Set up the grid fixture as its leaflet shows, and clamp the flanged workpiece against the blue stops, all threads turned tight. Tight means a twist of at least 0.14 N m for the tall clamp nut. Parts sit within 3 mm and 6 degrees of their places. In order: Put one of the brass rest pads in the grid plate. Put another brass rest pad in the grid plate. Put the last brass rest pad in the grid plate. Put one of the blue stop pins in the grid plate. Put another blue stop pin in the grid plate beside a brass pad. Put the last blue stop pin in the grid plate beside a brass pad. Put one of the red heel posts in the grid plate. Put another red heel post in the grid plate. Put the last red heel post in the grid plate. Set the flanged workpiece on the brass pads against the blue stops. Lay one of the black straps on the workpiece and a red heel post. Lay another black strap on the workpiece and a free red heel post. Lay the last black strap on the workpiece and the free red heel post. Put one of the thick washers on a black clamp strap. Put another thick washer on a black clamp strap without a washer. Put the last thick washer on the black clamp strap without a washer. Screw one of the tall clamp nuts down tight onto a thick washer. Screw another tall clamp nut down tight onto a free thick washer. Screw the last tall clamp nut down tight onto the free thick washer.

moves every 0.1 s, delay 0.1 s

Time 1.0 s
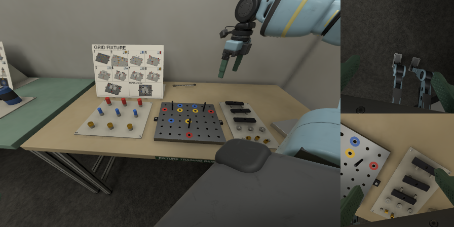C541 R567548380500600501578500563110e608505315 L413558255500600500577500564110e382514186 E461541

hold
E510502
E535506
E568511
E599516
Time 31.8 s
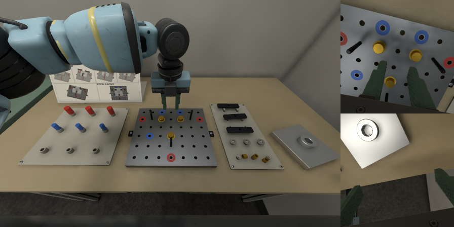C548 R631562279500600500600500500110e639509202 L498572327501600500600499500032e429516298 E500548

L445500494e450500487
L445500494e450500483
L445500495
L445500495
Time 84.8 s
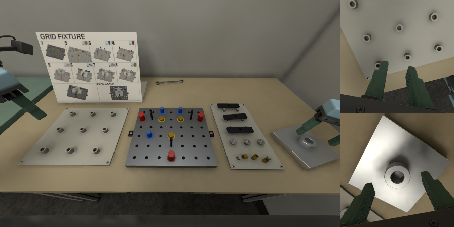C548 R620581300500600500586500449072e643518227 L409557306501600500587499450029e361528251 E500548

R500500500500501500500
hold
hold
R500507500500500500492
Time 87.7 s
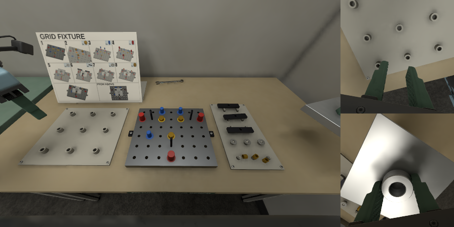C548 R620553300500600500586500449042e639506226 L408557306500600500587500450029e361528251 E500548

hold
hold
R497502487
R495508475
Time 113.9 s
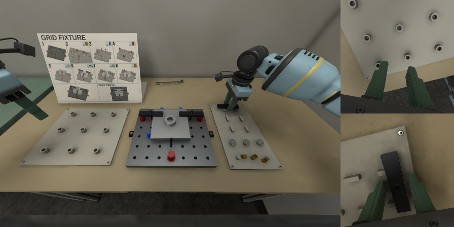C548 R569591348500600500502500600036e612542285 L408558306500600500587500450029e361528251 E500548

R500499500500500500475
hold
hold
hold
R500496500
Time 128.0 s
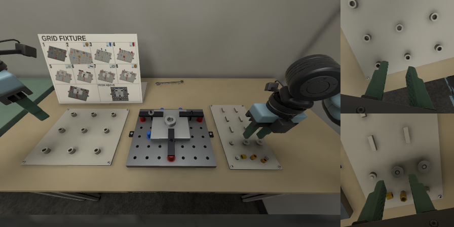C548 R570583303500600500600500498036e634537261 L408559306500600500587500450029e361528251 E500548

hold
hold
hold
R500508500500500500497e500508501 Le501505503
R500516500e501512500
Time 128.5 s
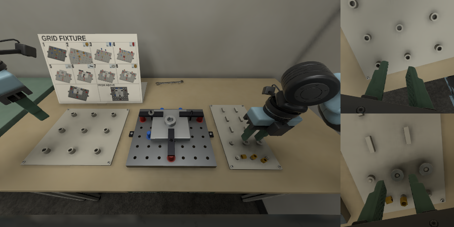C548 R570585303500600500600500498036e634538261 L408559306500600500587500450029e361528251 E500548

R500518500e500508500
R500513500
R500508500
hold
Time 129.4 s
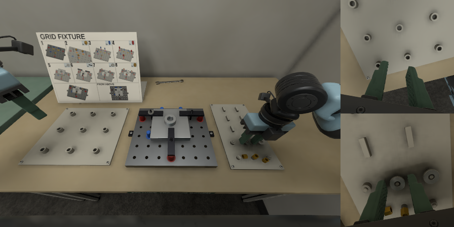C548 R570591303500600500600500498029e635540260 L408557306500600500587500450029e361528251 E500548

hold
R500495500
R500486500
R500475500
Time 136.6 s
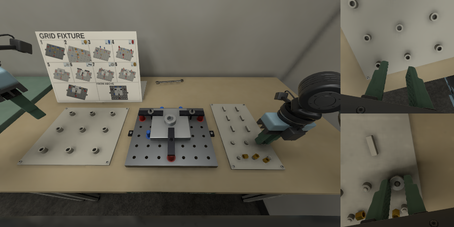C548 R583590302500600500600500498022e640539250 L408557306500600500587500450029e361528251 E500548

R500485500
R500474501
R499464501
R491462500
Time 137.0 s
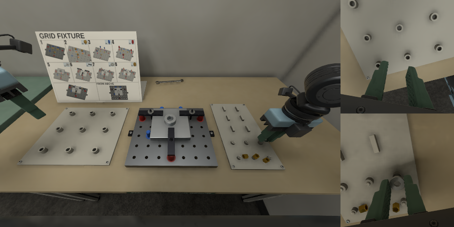C548 R583584302500600500600500498022e640538251 L408557306500600500587500450029e361528251 E500548

R478467499
R464478498
R453491497e478488536
R446498497
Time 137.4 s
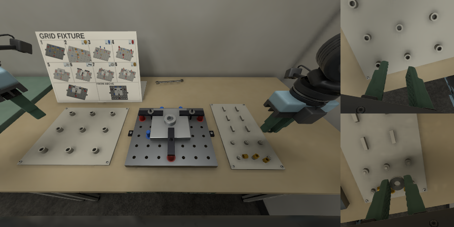C548 R574570302500600500600500498022e635533259 L408557306500600500587500450029e361528251 E500548

R445500497
R445501497
R445500497
R445500497e458492535
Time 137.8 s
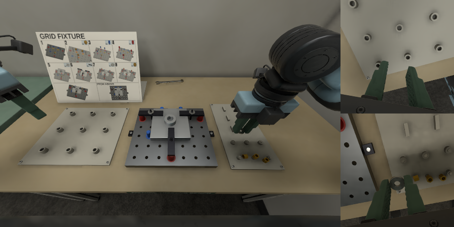C548 R551570301500600500600500498022e622530276 L408557306500600500587500450029e361528251 E500548

R446500497500500500500e455492532
R445500498e451493529
R445500498e450494525
R446500497e450495521
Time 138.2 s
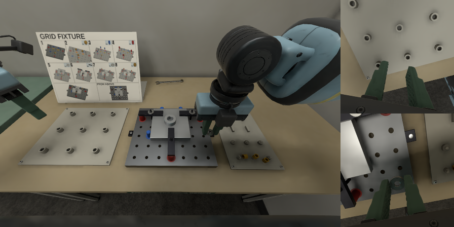C548 R527570300501600500600499498022e602527290 L408557306500600500587500450029e361528251 E500548

R448501497e451495516
R457505498
R471509498
R485508499
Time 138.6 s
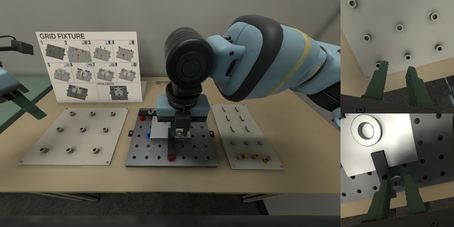C548 R505571299501600500600499498022e581525298 L409557306500600500587500450029e361528251 E500548

R495505500
hold
hold
hold
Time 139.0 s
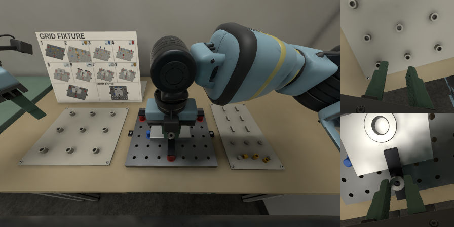C548 R501573299500600500600500498022e578526299 L409557306500600500587500450029e361528251 E500548

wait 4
R501503499
R501506499
R500507499
R500508500
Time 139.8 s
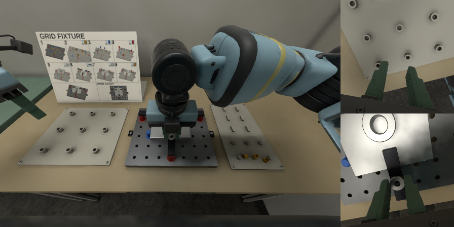C548 R501575298500600500600500498022e578528299 L408557306500600500587500450029e361528251 E500548

R500508500
R500508500
R500505500
hold
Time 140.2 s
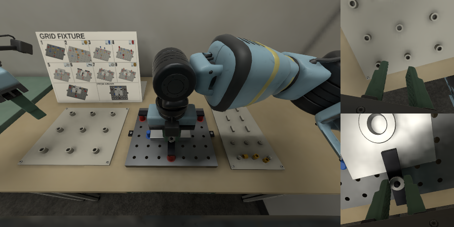C548 R501578298500600500600500498022e578529299 L408557306500600500587500450029e361528251 E500548

hold
R500500500500500500510
hold
hold
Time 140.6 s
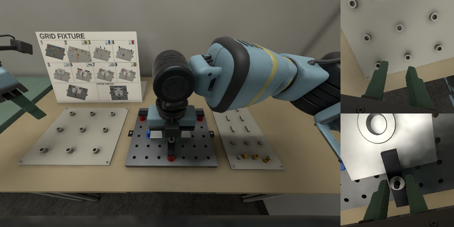C548 R501578298500600500600500498032e578529299 L408557306500600500587500450029e361528251 E500548

hold
R500498500500499500500
R501488500500493500500
R505478499500486500494
R520481497500475500500
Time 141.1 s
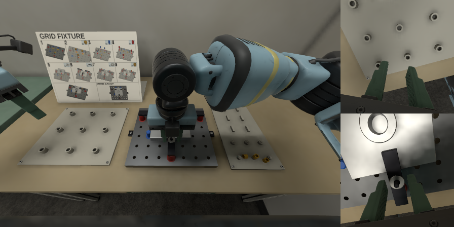C548 R501576298500600500600500503032e578528299 L408557306500600500587500450029e361528251 E500548

R537489495500466500500
R550496494500462500500e549504486
R554499493500462501500
R555500492499462500500
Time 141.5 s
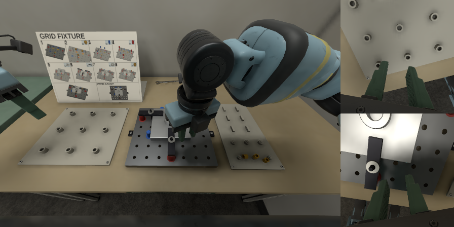C548 R515571296500600500589500546026e591528295 L408557306500600500587500450029e361528251 E500548

R555501492499462499500
R555500492500462500500
R555500492500462500500
R555501493500461500500e547507457
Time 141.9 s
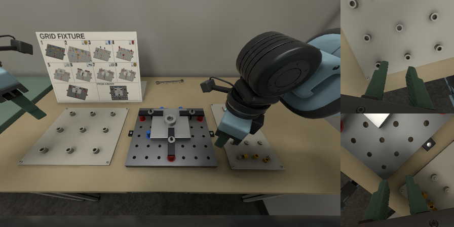C548 R539571293499600500550500587026e614533283 L408557306500600500587500450029e361528251 E500548

R551504493500463499500
R539514495500471499500
R524524497499481500500
R511528499499489500500
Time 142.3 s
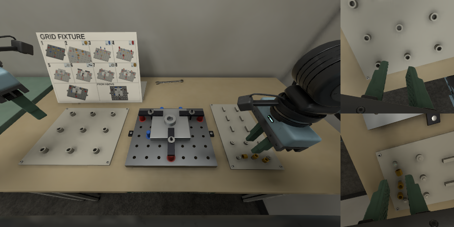C548 R560574290500600501501500600026e631538266 L408557306500600500587500450029e361528251 E500548

R503524499500495499500
R500514500
R500505500
hold
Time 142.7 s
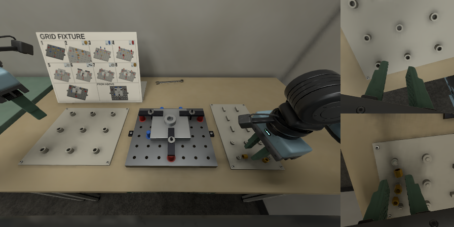C548 R563583289500600500490500600026e634542262 L408557306500600500587500450029e361528251 E500548

hold
R500507501500499500496
R500515501
R500517501
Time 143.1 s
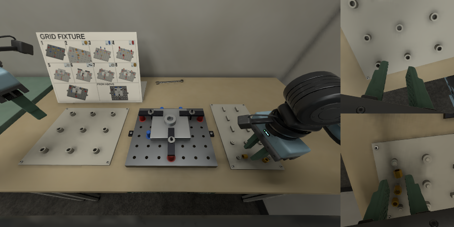C548 R563584290500600500490500599023e634543262 L408557306500600500587500450029e361528251 E500548

R500515500
R500512500
R500510500
hold
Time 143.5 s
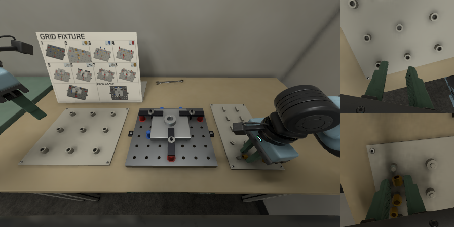C548 R563591290501600500489500599022e634546261 L408557306500600500587500450029e361528251 E500548

R500502500
hold
hold
R500500500500500500478
hold
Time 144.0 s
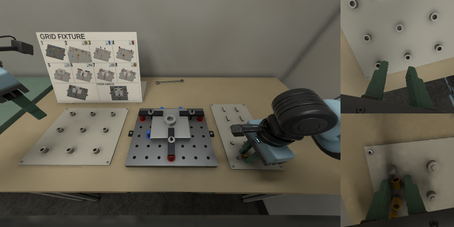C548 R563593290500600500489500599022e634546261 L408557306500600500587500450029e361528251 E500548

hold
hold
R500498500
R500491500
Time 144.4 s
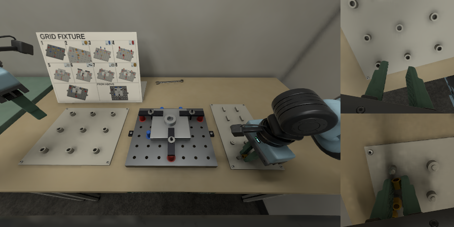C548 R563592290500600500489500599014e634546261 L408557306500600500587500450029e361528251 E500548

R500483500
R500481502500500499500
R500483505499502496500e494490511
R501490505498506488500e484489524
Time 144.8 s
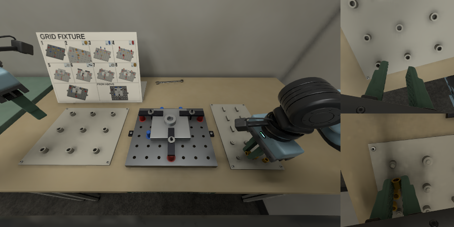C548 R563586290502600500490500599014e633544262 L408557306500600500587500450029e361528251 E500548

R503495504497510480500e476483533
R503497504497512476500e470477536
R504497504497512476500e468472532
R503497504497512476500e465473530
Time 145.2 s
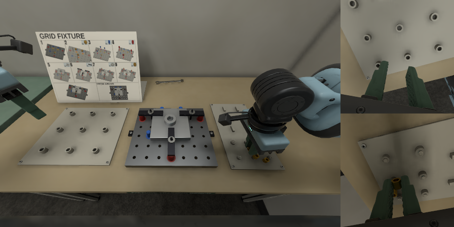C548 R564583292529595493506506600014e624536274 L408557306500600500587500450029e361528251 E500548

R503497505496512476500e463473527 Le500500500
R502498505496512476500e461472524
R502497504497512476500e460470520
R502498502497512476500e456473518
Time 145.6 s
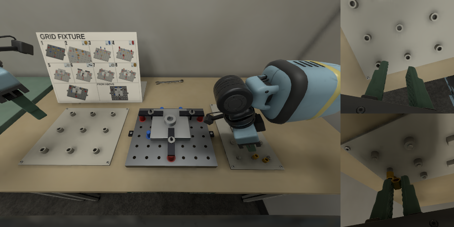C548 R565583294558578479526506596014e609525286 L408557306500600500587500450029e361528251 E500548

R501499502497511478500e456478515
R500505503498507485500e467485510
R499511504499503493500e476490506
R499516502e483494504
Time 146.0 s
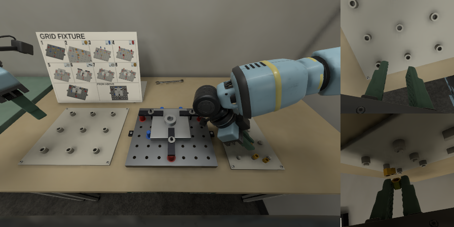C548 R566583295574559468540500592014e592515292 L409557306500600500587500450029e361528251 E500548

R500518500e487497503
R500516500e492502503
R500511500e498504502
Re500503501
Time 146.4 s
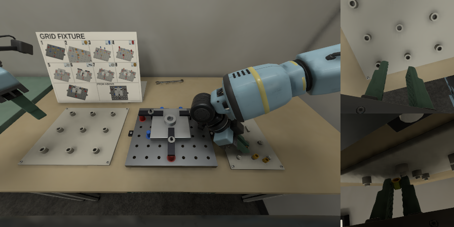C548 R566590296574559468540500592014e585514294 L408557306500600500587500450029e361528251 E500548

hold
hold
R500500500500501500510
R500500500500501500508
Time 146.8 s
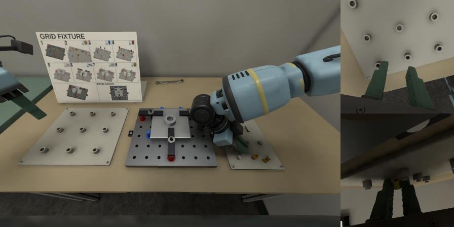C548 R566591296574559468540500592016e585515294 L408557306500600500587500450029e361528251 E500548

R500501500500500500500
hold
hold
hold
R500496500
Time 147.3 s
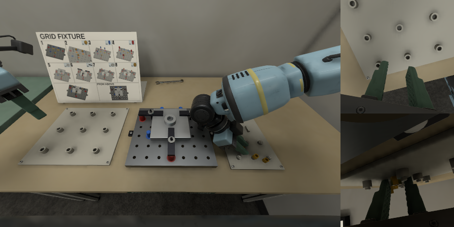C548 R566591296574559468540500592022e585515294 L408557306500600500587500450029e361528251 E500548

R500487500
R500480500
R501477500
R501482500502501504504
